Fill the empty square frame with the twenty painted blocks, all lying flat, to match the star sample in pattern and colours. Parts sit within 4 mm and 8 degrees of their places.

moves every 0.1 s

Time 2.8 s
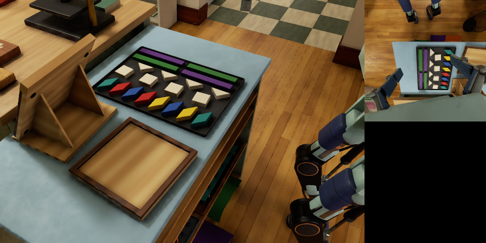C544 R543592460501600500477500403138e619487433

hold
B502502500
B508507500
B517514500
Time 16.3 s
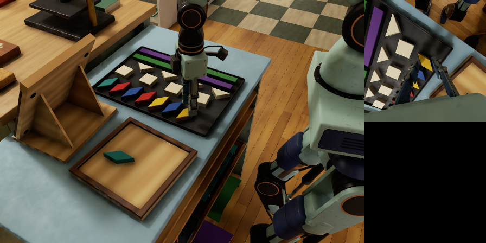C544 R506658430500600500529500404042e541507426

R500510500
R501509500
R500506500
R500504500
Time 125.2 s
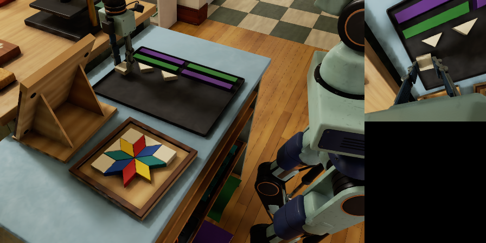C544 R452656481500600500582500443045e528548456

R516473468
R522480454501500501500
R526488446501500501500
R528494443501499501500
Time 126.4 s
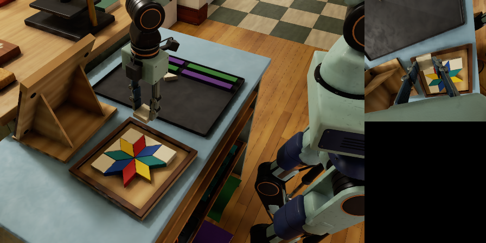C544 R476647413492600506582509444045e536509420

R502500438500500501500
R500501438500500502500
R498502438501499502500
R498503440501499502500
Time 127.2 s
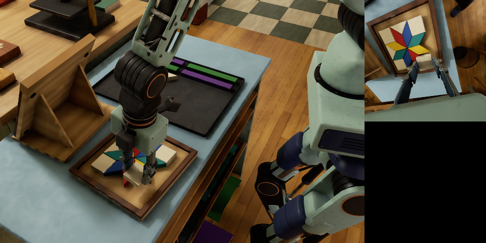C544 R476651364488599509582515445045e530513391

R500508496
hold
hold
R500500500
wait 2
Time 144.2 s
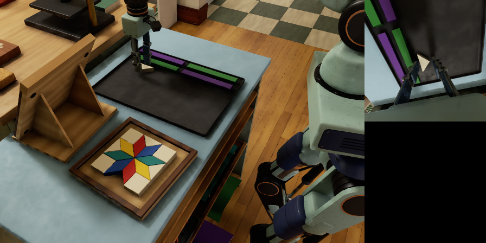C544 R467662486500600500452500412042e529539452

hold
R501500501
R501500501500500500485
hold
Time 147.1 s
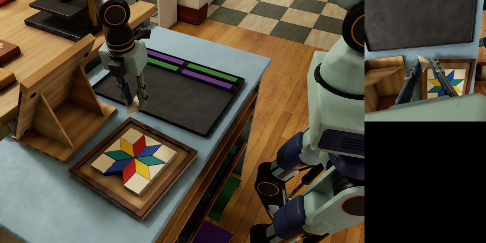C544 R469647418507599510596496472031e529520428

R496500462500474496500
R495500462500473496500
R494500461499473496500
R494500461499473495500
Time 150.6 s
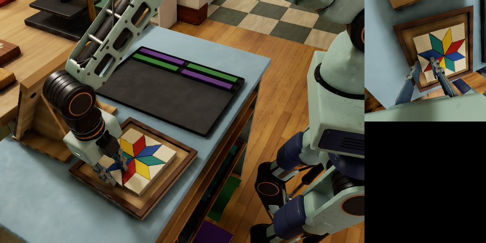C544 R461659370512598517555479581031e510543406

hold
R500500500500500500515
R500500500500500500506
hold
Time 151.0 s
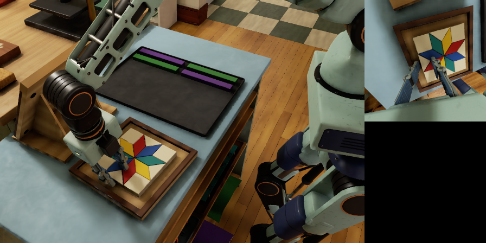C544 R461659370512598517555479581040e510543406

hold
hold
R501500501
R502500503
hold
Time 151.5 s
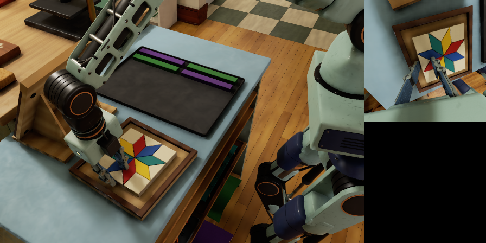C544 R462659370512598517555479581037e510542407

R501500501
hold
hold
R500494500
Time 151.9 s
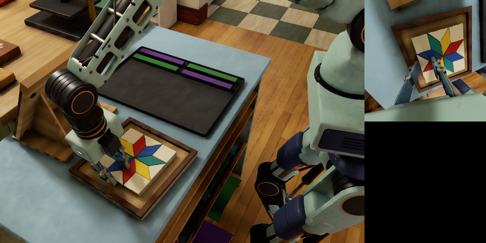C544 R462658371512598517555479581037e510542407

R501487502500501500500
R504484508501507502500
R508485514501515503495
R513488522501521504500
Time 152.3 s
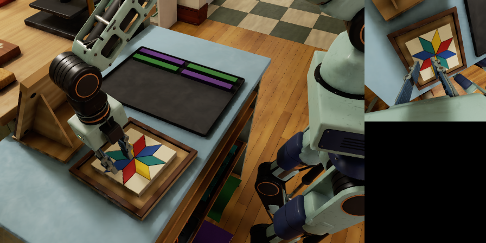C544 R464652374511598517564480574037e513536410

R516491528501524505500
R518493532501527505500
R519495532501527504500
R518497531501527504500
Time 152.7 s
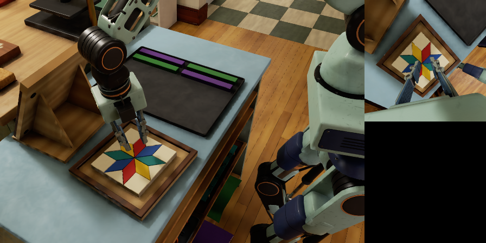C544 R472649389509599514591486538032e521524417

R518499532501526504500
R519499532501527504500e517484514
R518499532501527504500
R518500533501527504500
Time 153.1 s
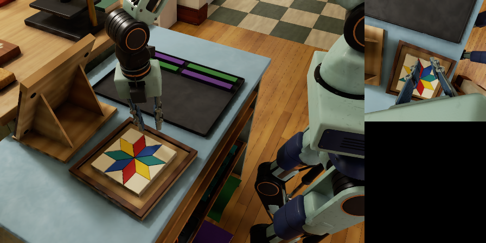C544 R481649403508599512600493498032e529516422

R518500532500527504500
R519500532500527503500
R519500533500527503500
R518500532501527503500
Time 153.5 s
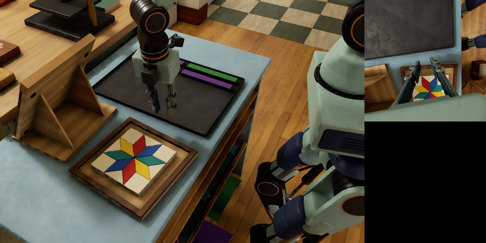C544 R489649417506599509590498457032e537510426

R518500532501527503500
R518500532500527503500
R518500533500526503500
R519500533500527503500
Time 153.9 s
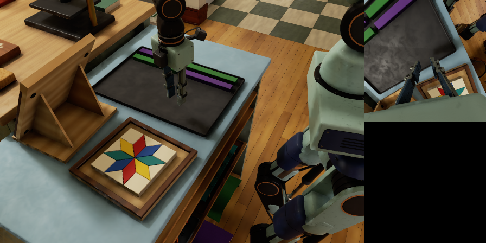C544 R497649432505600507565502424032e543506429

R519500531500527503500
R518499532500527503500
R519500532499527502500
R518501532499527502500
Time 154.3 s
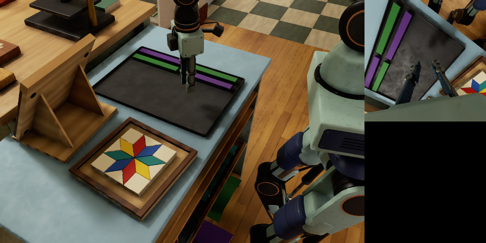C544 R506649445503600504528503404032e549504433

R518501532499527502500
R519502533499527502500
R519503532499526501500
R518505531499527501500
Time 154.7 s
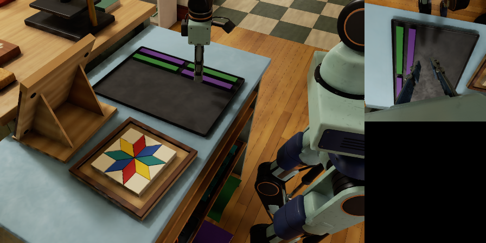C544 R513650458502600502492502400032e554504438

R517507530500526502500
R514509525500522501500
R511511519499518501500
R506511512499513501500
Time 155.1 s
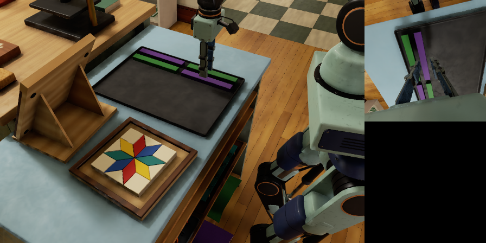C544 R520654470500600500456500410032e555506444

R503509505500507500500
R501505500501503500500
R500503499
R500501500500500500500
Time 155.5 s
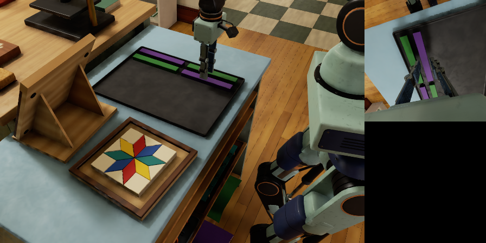C544 R520657470500600500452500412032e554508446

hold
hold
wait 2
R500503500
R500506500
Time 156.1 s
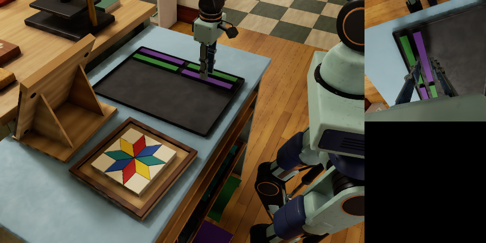C544 R520657470500600500452500412032e554509446

R500509500
R500510499
R500509499
R500507500
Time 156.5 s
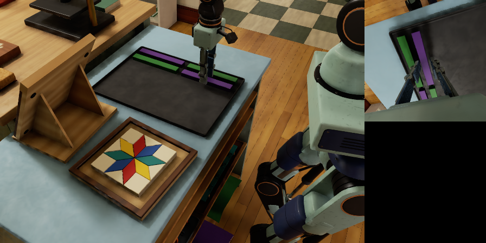C544 R520661470500600500452500412032e551511448

R500504501
R500501502
hold
hold
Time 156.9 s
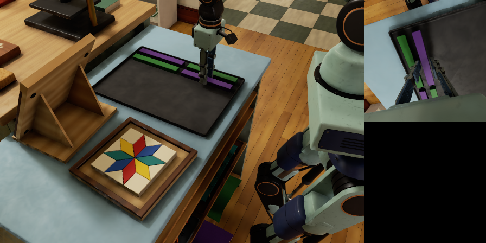C544 R520662471500600500452500412032e551512448

R500500500500499499486
hold
R500500500500500500500
hold
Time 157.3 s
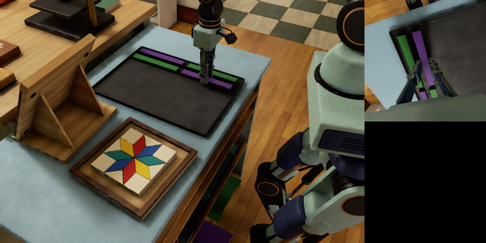C544 R520662471501600500452500412023e551512448

hold
hold
R500494500
R500487499
R497478492
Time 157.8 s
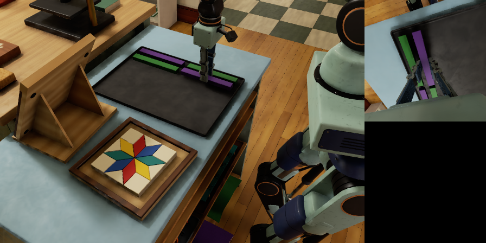C544 R520660471500600500452500412023e552510447

R492474483500501500500
R485476470500502500500
R479482458
R476489450500502500500
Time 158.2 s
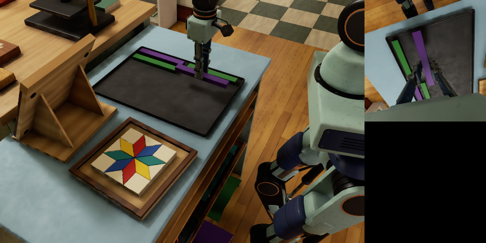C544 R514649458500600501451501413023e553503436

R474494446499502500500e488495473
R474497446499502500500e487499476
R474499447499502500500
R474500447499502500500
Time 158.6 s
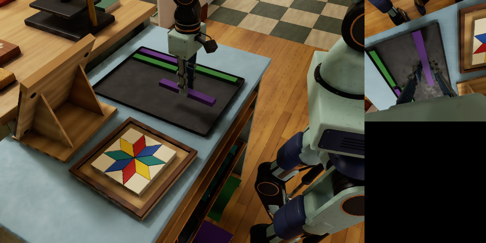C544 R502647435501600501448501415023e547502423

R474501447499502500500
R474503448
R476505450499502501500
R479507458
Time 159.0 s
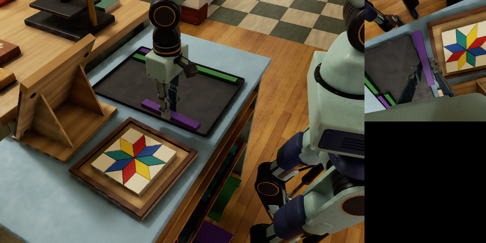C544 R491649412501600500445501416023e539505411

R484508468
R491510481499501500500
R496510491
R498506497
